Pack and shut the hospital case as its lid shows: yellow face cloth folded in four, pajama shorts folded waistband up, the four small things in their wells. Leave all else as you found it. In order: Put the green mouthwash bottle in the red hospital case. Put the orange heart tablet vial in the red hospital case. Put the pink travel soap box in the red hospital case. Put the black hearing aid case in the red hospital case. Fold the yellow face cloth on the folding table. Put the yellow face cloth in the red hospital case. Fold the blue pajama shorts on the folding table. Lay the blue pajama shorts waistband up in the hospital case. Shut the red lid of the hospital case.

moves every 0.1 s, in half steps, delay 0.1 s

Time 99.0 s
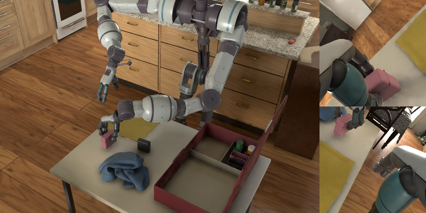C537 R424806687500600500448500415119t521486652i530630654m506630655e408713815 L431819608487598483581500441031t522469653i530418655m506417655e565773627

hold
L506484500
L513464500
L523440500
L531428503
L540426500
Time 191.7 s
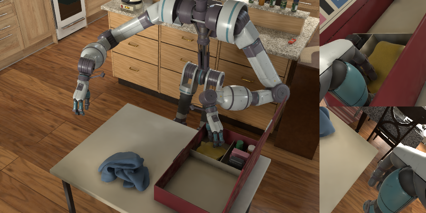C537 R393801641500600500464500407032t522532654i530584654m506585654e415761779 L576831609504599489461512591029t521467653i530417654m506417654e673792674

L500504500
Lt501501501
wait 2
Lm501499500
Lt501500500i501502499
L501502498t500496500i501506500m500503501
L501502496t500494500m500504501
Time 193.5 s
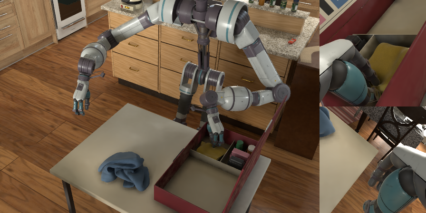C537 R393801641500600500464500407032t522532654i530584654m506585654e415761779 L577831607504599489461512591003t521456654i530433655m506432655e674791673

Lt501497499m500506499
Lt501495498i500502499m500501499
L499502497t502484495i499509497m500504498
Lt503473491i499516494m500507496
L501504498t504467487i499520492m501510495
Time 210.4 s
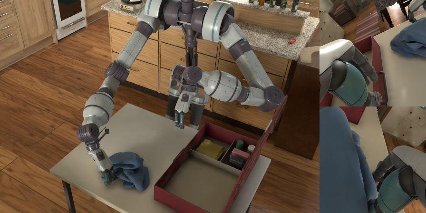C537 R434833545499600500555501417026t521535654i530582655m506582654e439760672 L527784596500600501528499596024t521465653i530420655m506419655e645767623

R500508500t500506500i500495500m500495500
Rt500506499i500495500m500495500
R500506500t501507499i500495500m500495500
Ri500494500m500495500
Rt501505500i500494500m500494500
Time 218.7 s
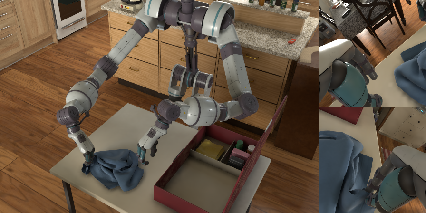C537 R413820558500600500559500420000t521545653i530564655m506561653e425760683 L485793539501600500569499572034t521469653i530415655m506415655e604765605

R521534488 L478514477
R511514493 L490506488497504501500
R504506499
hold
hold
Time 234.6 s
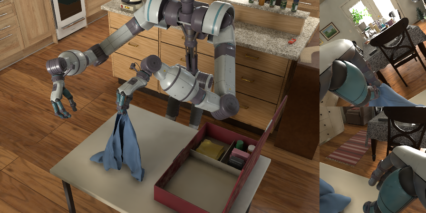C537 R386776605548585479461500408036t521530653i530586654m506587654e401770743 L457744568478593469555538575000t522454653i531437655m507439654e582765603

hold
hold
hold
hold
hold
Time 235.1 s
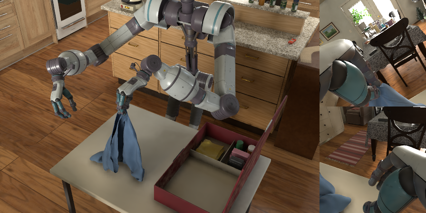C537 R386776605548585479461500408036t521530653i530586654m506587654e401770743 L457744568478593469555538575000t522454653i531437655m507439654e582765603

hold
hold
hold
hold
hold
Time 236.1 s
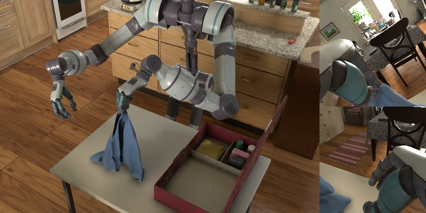C537 R386776605548585479461500408036t521530653i530586654m506587654e401770743 L457744568478593469555538575000t522454653i531437655m507439654e582765603

hold
hold
hold
hold
hold
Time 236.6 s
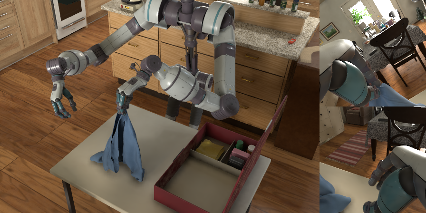C537 R386776605548585479461500408036t521530653i530586654m506587654e401770743 L457744568478593469555538575000t522454653i531437655m507439654e582765603

hold
hold
hold
hold
R502496505 L505484504499500502500
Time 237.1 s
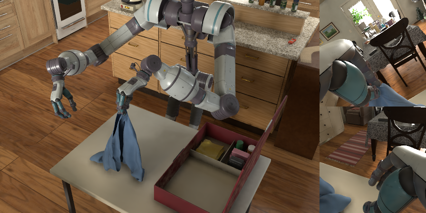C537 R386776605548585479461500408036t521530653i530586654m506587654e401770743 L457744568478593469555538575000t522454653i531437655m507439654e582765603

R505490510499500497500 L509466505499500504500
R508484518499498496500 L514442509495500507500e506482489
R513480522498496495500 L517430512494500511500e505478487
R513478524498496495500 L519420513492500510500
R513480524498496495500 L521422514494500511500
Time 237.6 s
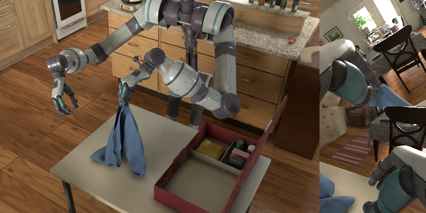C537 R388772609551583479463500407036t521530653i530586654m506587654e401770747 L460730570472590466552544573000t522454653i531437655m507439654e583761601

R513476524498496493500 L519420511494500511500
R513478524498496493500 L519420511494498511500
R515478522498496495500 L519422511492498510500e497472484
R515476522498496495500 L519422513492500510500e499472485
R515476522500496494500 L519420511494500511500e497472486
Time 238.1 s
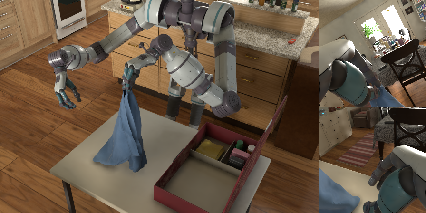C537 R392766615556580479465499406036t521530653i530586654m506587654e400770751 L465710573464584460547553570000t522454653i531437655m507439654e583755597

R517476523498496493500 L519422511494500511500e494474487
R518476521496496494500 L518422509493498512500e493474485
R520474522496496494500 L517422511491498512500
R522470523496494494500 L519422511491498512500
R522466523494494494500 L519420511491498512500
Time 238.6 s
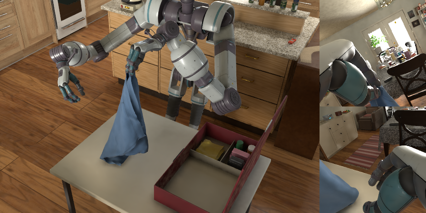C537 R397759621561577479469498405036t521530653i530586654m506587654e400770756 L469690575456578455540562567000t522454653i531437655m507439654e580748594

R523470523494494494500 L520422509493498512500
R524470521495494492500 L518422509491498512500
R524468521495494492500 L518422509491498512500e494466487
R522472521494496494500 L517426511491498512500e494466487
R519476518496496494500 L516436508494498511500e493472491
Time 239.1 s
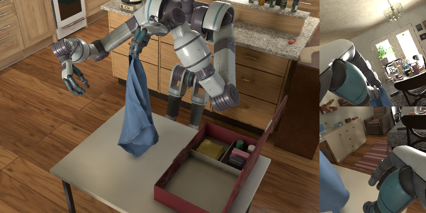C537 R403751626566572477473495404036t521530653i530586654m506587654e400770760 L474670577449569449532571563000t522454653i531437655m507439654e578740591

R514484514 L511454506495498507500e492482493
R508488507499498497500 L503474503e496490494
L500492500499500502500
hold
hold
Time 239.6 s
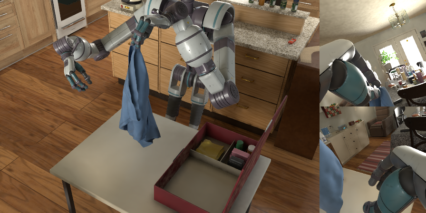C537 R405749628567570478474494404036t521530653i530586654m506587654e401771761 L475664578447566447530573562000t522454653i531437655m507439654e577738590

hold
hold
hold
hold
hold
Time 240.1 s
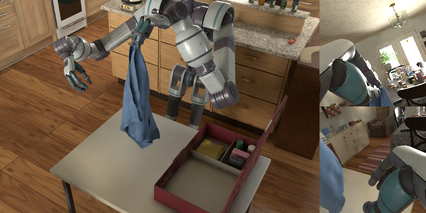C537 R405749628567570478474494404036t521530653i530586654m506587654e401771761 L475664578447566447529573562000t522454653i531437655m507439654e577738590

hold
hold
hold
hold
hold
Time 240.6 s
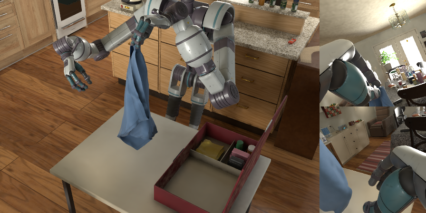C537 R405749628567570478474494404036t521530653i530586654m506587654e401771761 L475664578447566447530573562000t522454653i531437655m507439654e577738590

hold
hold
hold
hold
hold
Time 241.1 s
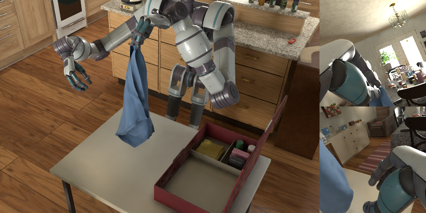C537 R405749628567570478474494404036t521530653i530586654m506587654e401771761 L475664578447566447530573562000t522454653i531437655m507439654e577738590

hold
hold
hold
hold
hold
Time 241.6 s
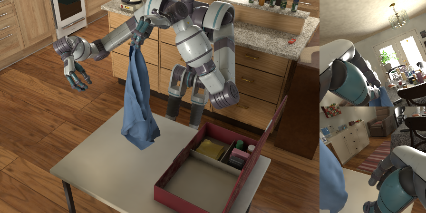C537 R405749628567570478474494404036t521530653i530586654m506587654e401771761 L475664578447566447530573562000t522454653i531437655m507439654e577738590

hold
hold
hold
hold
hold
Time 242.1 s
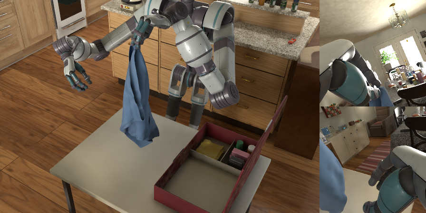C537 R405749628567570478474494404036t521530653i530586654m506587654e401771761 L475664578447566447530573562000t522454653i531437655m507439654e577738590

hold
hold
hold
hold
hold
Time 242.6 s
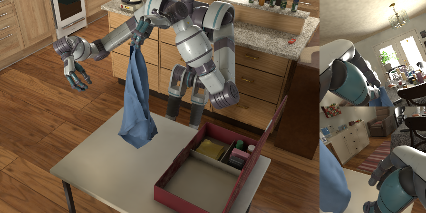C537 R405749628567570478474494404036t521530653i530586654m506587654e401771761 L475664578447566447530573562000t522454653i531437655m507439654e577738590

hold
hold
hold
hold
hold
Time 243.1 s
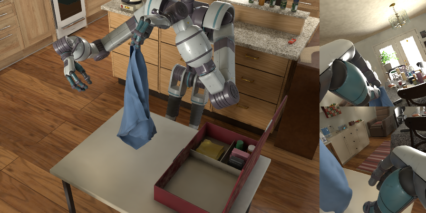C537 R405749628567570478474494404036t521530653i530586654m506587654e401771761 L475664578447566447530573562000t522454653i531437655m507439654e577738590

hold
hold
hold
hold
hold
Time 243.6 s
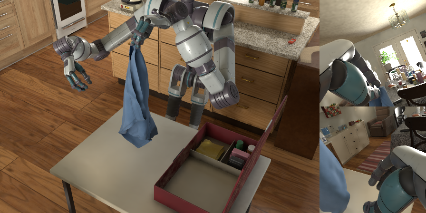C537 R405749628567570478474494404036t521530653i530586654m506587654e401771761 L475664578447566447530573562000t522454653i531437655m507439654e577738590

hold
hold
hold
hold
hold
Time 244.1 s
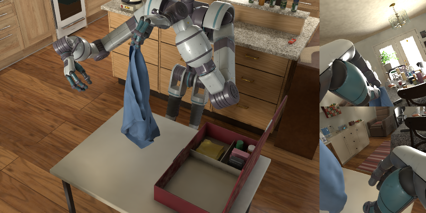C537 R405749628567570478474494404036t521530653i530586654m506587654e401771761 L475664578447566447530573562000t522454653i531437655m507439654e577738590

hold
hold
hold
hold
hold
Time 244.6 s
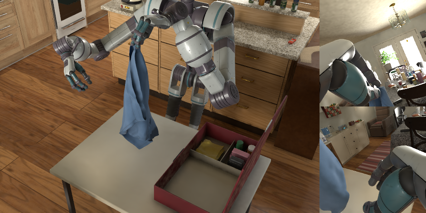C537 R405749628567570478474494404036t521530653i530586654m506587654e401771761 L475664578447566447530573562000t522454653i531437655m507439654e577738590

hold
hold
hold
hold
hold
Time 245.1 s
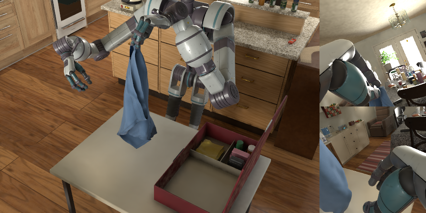C537 R405749628567570478474494404036t521530653i530586654m506587654e401771761 L475664578447566447530573562000t522454653i531437655m507439654e577738590

hold
hold
hold
hold
hold
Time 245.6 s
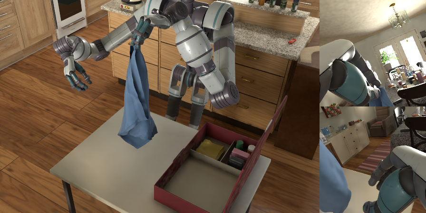C537 R405749628567570478474494404036t521530653i530586654m506587654e401771761 L475664578447566447530573562000t522454653i531437655m507439654e577738590

hold
hold
hold
hold
hold
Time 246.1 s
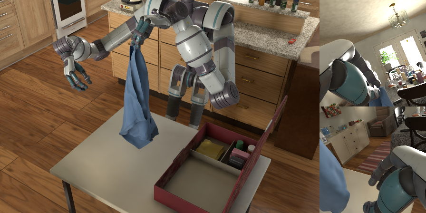C537 R405749628567570478474494404036t521530653i530586654m506587654e401771761 L475664578447566447530573562000t522454653i531437655m507439654e577738590

hold
hold
hold
hold
hold
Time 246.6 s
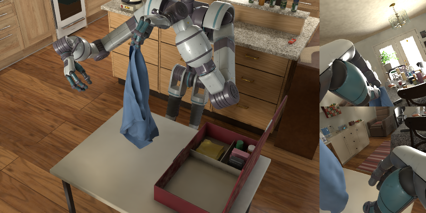C537 R405749628567570478474494404036t521530653i530586654m506587654e401771761 L475664578447566447530573562000t522454653i531437655m507439654e577738590

hold
hold
hold
hold
hold
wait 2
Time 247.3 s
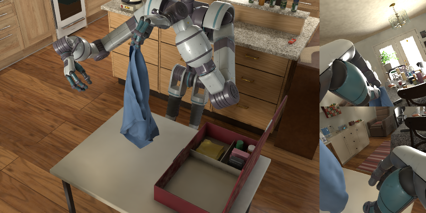C537 R405749628567570478474494404036t521530653i530586654m506587654e401771761 L475664578447566447530573562000t522454653i531437655m507439654e577738590

hold
hold
hold
hold
hold
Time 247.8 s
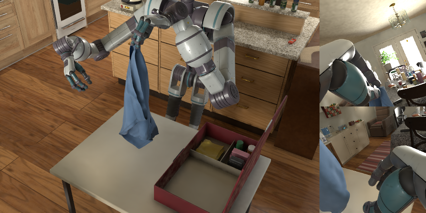C537 R405749628567570478474494404036t521530653i530586654m506587654e401771761 L475664578447566447530573562000t522454653i531437655m507439654e577738590

hold
hold
hold
hold
hold
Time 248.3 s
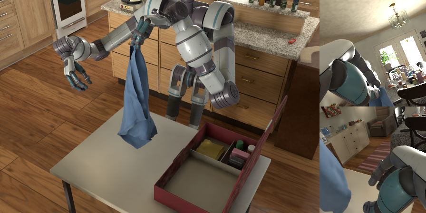C537 R405749628567570478474494404036t521530653i530586654m506587654e401771761 L475664578447566447530573562000t522454653i531437655m507439654e577738590

hold
hold
hold
hold
hold
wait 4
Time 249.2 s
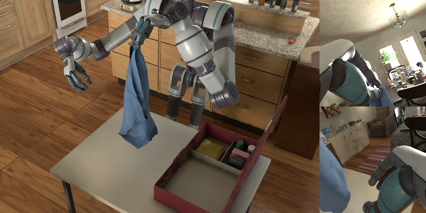C537 R405749628567570478474494404036t521530653i530586654m506587654e401771761 L475664578447566447530573562000t522454653i531437655m507439654e577738590

hold
hold
hold
hold
hold
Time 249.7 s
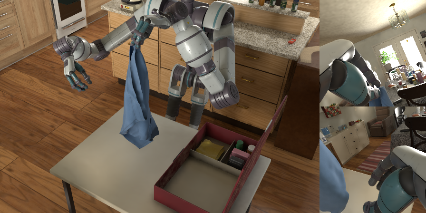C537 R405749628567570478474494404036t521530653i530586654m506587654e401771761 L475664578447566447530573562000t522454653i531437655m507439654e577738590

hold
hold
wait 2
R501500496500498500500t500497500i500503500m500503500 L503498503500504500500
R502498494500496500500t500494500i500507500m500506500 L504498506498510499500
R504496489502494501500t500491500i500510500m500509500 L508500507499518497500
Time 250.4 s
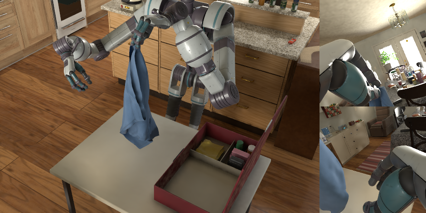C537 R405749628568570478475494403040t521528653i530588654m506588654e400771760 L475664578446566448531573561000t522454653i531437655m507439654e578738590

R505494487501492503500t500491500i500509500m500509500 L510500508499522496500
R507494486501492503500 L512498509501524496500
R505496485502492501500 L512498509501526498500
R505494485502492501500 L509500510499526497500
R505496485502492501500 L509500510499526496500
